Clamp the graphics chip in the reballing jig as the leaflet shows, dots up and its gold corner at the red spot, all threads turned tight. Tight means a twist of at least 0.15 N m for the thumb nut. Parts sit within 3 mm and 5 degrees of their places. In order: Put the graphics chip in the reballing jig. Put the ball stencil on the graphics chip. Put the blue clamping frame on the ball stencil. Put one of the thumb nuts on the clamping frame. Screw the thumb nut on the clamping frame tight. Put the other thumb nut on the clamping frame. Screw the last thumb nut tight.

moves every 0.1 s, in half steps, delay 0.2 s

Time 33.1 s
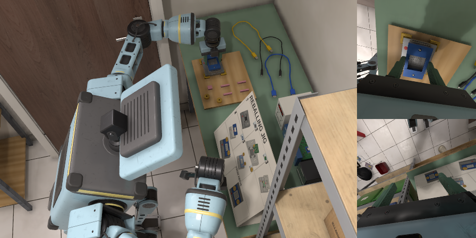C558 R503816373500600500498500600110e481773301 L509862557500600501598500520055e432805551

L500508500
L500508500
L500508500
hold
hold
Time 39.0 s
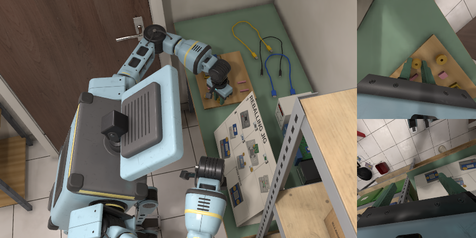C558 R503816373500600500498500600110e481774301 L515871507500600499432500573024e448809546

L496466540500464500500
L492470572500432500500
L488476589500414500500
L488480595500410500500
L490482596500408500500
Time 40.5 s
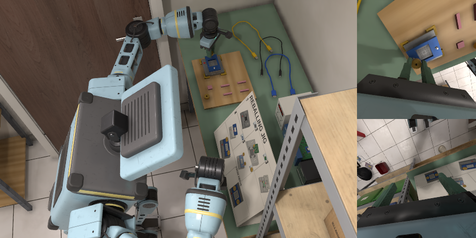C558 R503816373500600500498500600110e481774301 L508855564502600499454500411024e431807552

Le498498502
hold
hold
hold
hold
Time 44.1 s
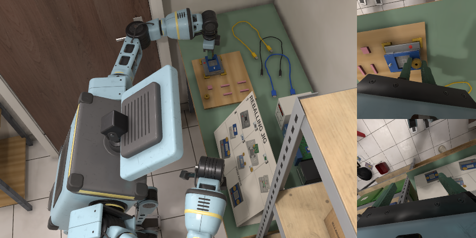C558 R503816373500600500498500600110e481774301 L507861565502600499528501596024e430808552

L502500498500618498500
L502500498500620498500
L502500496500622496500
L502500496500622496500e498496502
L500500496500620498500
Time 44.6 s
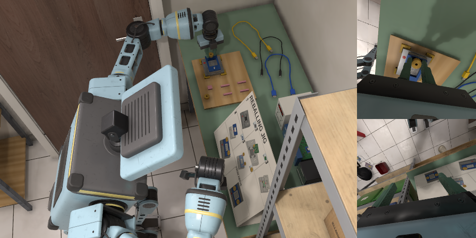C558 R503816373500600500498500600110e481774301 L507861566501600499598499521024e431808552

L500502498500620498500
L500502498500620498500
L500500498500586498500
L500500498500536500500
L500500498500508500500
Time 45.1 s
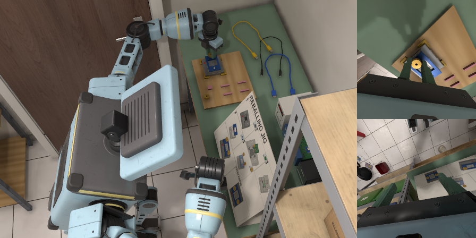C558 R503816373500600500498500600110e481774301 L508861565501600499562498421024e431807552

hold
L498502498500500500510
L498502498500500500507
L500500500500498500500
L500500500500464500500
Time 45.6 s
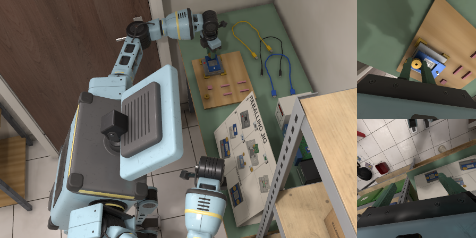C558 R503816373500600500498500600110e481774301 L508861565501600499548498412031e431808552

L500500500498418500500
L500500500498392500500
L502498500498384500500
L500500500500382502500
L500500500500382502500
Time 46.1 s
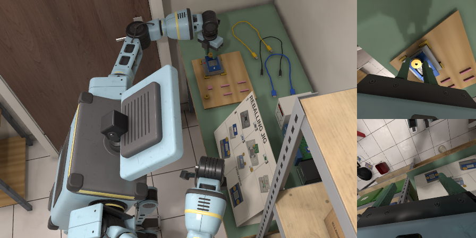C558 R503816373500600500498500600110e481774301 L508861565502600498584497446031e430808552

L500500500498382502500
L500500500498382500500
L500500500498382500500e500496502
L500500500498382502500
L500500500498382502500
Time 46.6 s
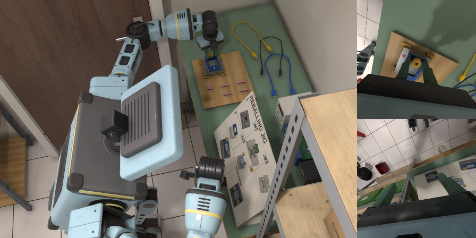C558 R503816373500600500498500600110e481774301 L508861565503600499581499559031e430808552

L500502500500384502500
L500500502500382502500
L500500500498382502500
L500500500498382500500
L500498500500382500500e498494502
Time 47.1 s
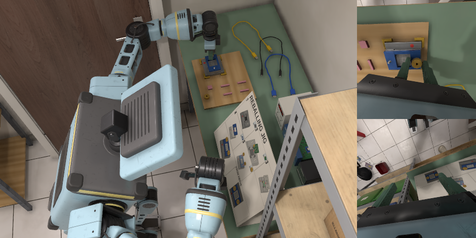C558 R503816373500600500498500600110e481774301 L508861565502600499485501599031e430808552

L500500500500382502500
L500500500498384500500
L500502500498382500500
L500498500498382500500
L500500500498382502500
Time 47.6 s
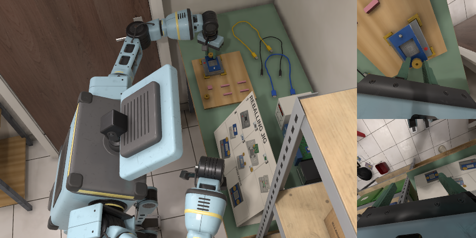C558 R503816373500600500498500600110e481774301 L508861565502600500410502543031e431808552

L500500500498382502500
L500500500500382502500
L500500500500384502489e498494502
L500500500500418500500
L500498500500464500500
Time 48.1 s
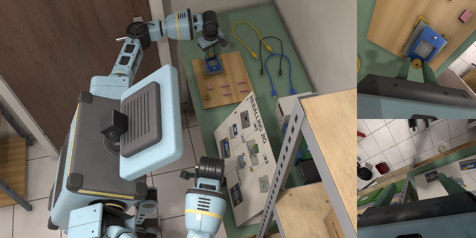C558 R503816373500600500498500600110e481774301 L508861565501600499427500431031e431808552

L500500500500492500500
hold
L498500500500534498494
L498500500500582498500
L500500500502610500500
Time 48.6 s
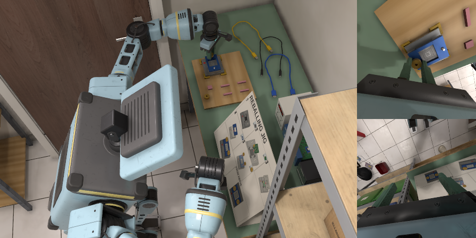C558 R503816373500600500498500600110e481774301 L508861565501600499448500414025e431808552

L500500502502618500500
L500500502502618498500
L500500502500618498500
L500500502500618498500
L502500502502618498500
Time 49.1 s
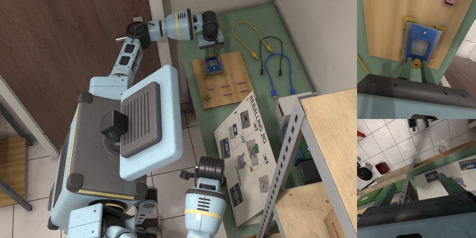C558 R503816373500600500498500600110e481774301 L508861565502600499400502491025e431808552

L502500502502618498500e500496502
L502500502502618498500
L502500500502618498500
L502500500502618498500
L502500500502618498500
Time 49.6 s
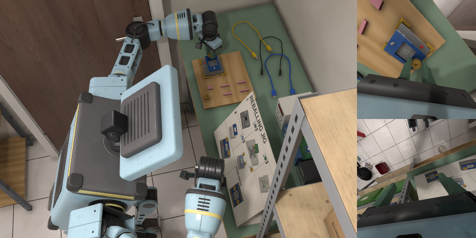C558 R503816373500600500498500600110e481774301 L507861565502600499446502584025e430808552

L504500500502618498500
L502500498502618498500e502496502
L502500498502618498500
L502500498500618498500
L502500498500618498500
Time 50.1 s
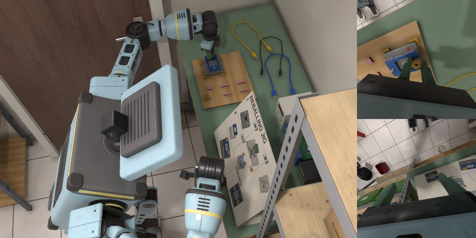C558 R503816373500600500498500600110e481774301 L507861565502600499549500587024e430808552

L502500498500618498500
L502500498502618498500
L502500498502618498500
L500500498500620498500e500496502
L500500498500618498500
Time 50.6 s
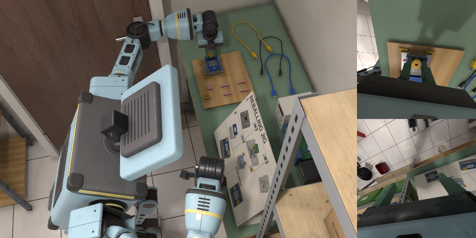C558 R503816373500600500498500600110e481774301 L508861565502600499599498486024e431808552

L500500498500616498500
L500500498500584500500
L500500498500538500500
hold
hold
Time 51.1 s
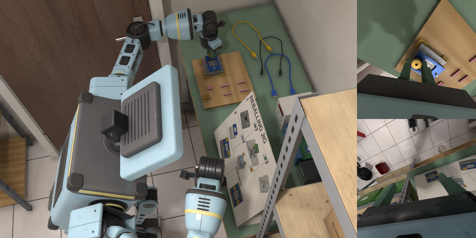C558 R503816373500600500498500600110e481774301 L508861565501600499552498414024e431808552

L500500498500500500510
L500500498500500500507
hold
hold
L498500502500484500500
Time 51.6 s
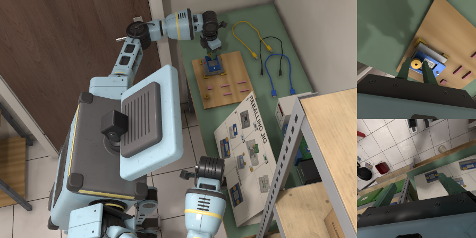C558 R503816373500600500498500600110e481774301 L508861565502600499548498412031e431808552

L498500502500442500500
L500500500498402500500
L502500500498384500500
L500500500498382502500e500494502
L500500500498384502500
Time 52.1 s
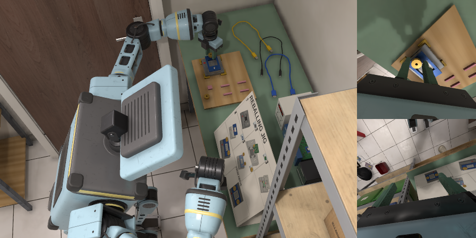C558 R503816373500600500498500600110e481774301 L508861565502600499578498437031e431808552

L500498500500382502500
L500502500500382502500
L500500500498382500500
L500500500498382500500
L500500500498382502500
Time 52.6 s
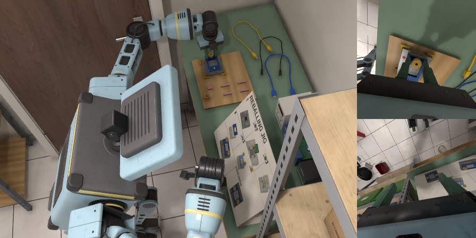C558 R503816373500600500498500600110e481774301 L508861565502600499592499540031e431808552

L502500498498382502500
L500500500500382502500
L500500500500382502500e500494502
L500500500498382500500
L500498500498382500500
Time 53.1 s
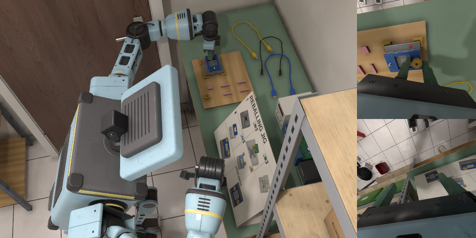C558 R503816373500600500498500600110e481774301 L508861565502600499496501600031e430808552

L498500500498382502500
L500500500498382502500
L500500500500382500500
L500502500500382502500
L500500500498384502500
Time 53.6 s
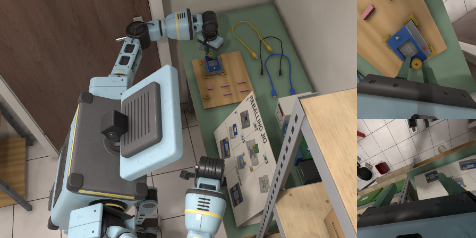C558 R503816373500600500498500600110e481774301 L508861565502600499409502542031e430808552

L500500500498384500500e500496502
L500500502500382500500
L500498500500382500500
L500500500498396502489
L500500500498440500500
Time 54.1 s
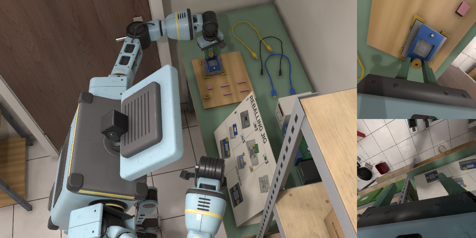C558 R503816373500600500498500600110e481774301 L508861565502600499414501448031e431808552

L500502500500480500500
hold
L500502500500514500500
L500502500500558500494
L500502500502600500500
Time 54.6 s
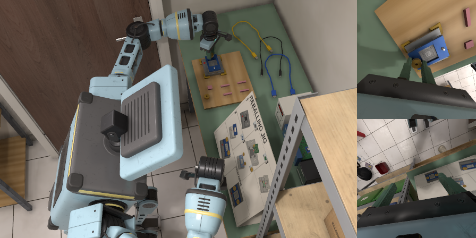C558 R503816373500600500498500600110e481774301 L508861565502600499449500414025e431808552

L500502500502616498500
L500502500500618498500e498496502
L500502500500618498500
L500502500502618498500
L502502500502618498500
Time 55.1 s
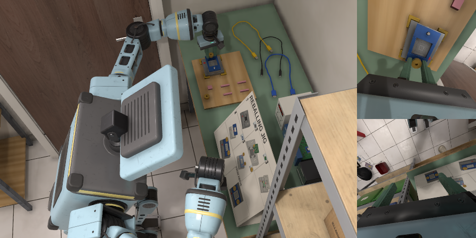C558 R503816373500600500498500600110e481774301 L508861565502600499400502491025e431808552

L502502500502618500500
L502502500500618500500
L502502500500618498500
L502502500500618498500e498496502
L502502500502616498500
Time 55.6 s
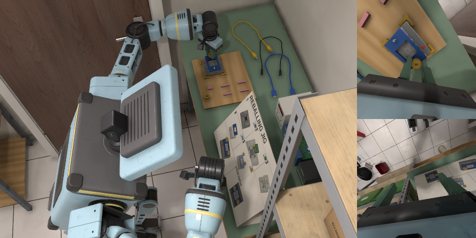C558 R503816373500600500498500600110e481774301 L507861565502600499437502577025e431808552

L502502500502618498500
L502502500502618498500
L502502498502618498500
L502502498502618498500
L502502498500618498500
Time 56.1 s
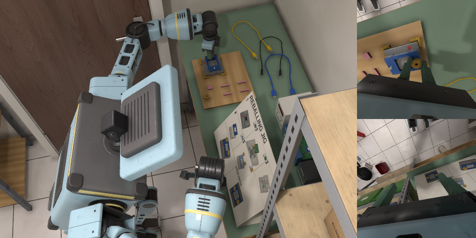C558 R503816373500600500498500600110e481774301 L507861565502600499539500592025e430808552

L502502498500618500500e502492502
L502502498502618498500
L500502498502618498500
L500502498500618498500
L500502498500618500500
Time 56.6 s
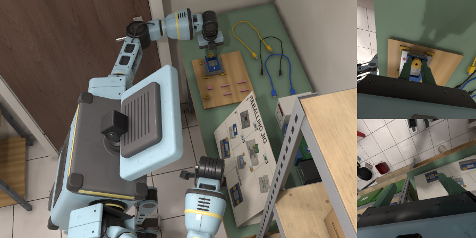C558 R503816373500600500498500600110e481774301 L508861565502600499600498508025e431807552

L500502498500618500500
L500502498500604498500
L500502498500560498500
L500502498500520500500
hold
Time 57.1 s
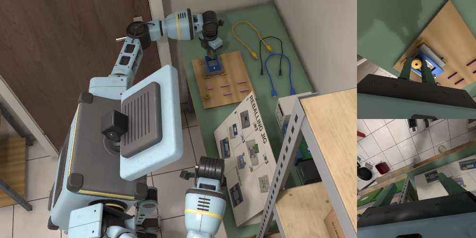C558 R503816373500600500498500600110e481774301 L508861565501600499557498418025e431808552

hold
L500500500500500500500
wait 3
L500500500500500500510
L500500500500500500507
hold
